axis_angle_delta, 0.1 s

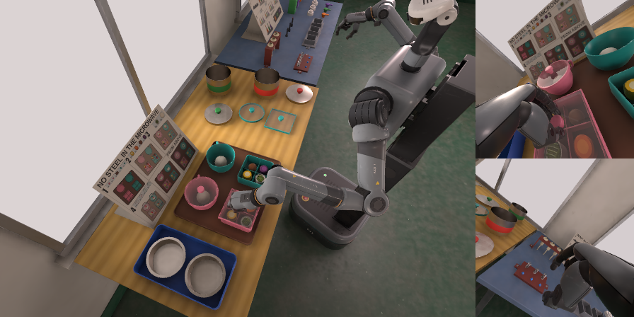R 468 -419 236, 24 8 -97, 91 34 25, 26, tips 17 17 123, 26 76 125, 6 43 74, -13 41 66. L 238 645 83, 3 0 -100, -79 -61 -2, 18, tips 16 -27 123, 25 -63 125, 6 -62 124, -14 -42 56. Base. Camera -39 942 1026, 39 -40 -83, -73 -69 -1

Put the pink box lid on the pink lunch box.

right position: 0.0 0.0 0.0; gripper: 2.6; thumb: 0.0 0.0 0.0; index: 0.0 0.0 0.0; middle: 0.0 0.0 0.0; ring: 0.0 0.0 0.0
left position: 0.0 0.0 0.0; rotation: -0.98 0.18 0.11 0.1; gripper: 0.3; thumb: 0.4 -2.3 -0.7; index: -0.1 1.5 -0.5; middle: 0.0 0.9 -0.4; ring: 0.0 0.1 0.1
base: 0.0 0.0 0.0
